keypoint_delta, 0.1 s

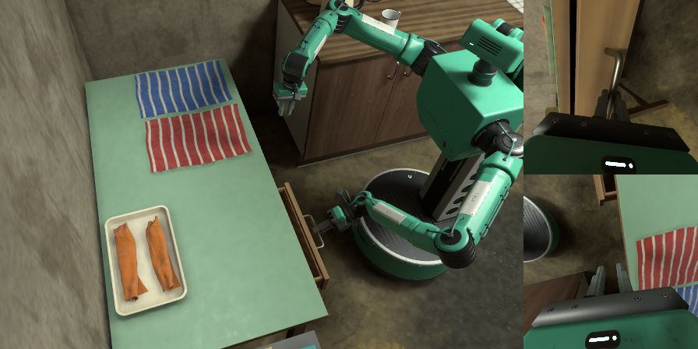R 111 1144 1148, -13 99 -6, -95 -14 -28, 23. L 238 1418 802, -82 50 -26, 48 86 16, 12. Base. Camera 2139, 2 80 60, 100 -2 0

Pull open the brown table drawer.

R500500500 L531499510497497499503507501
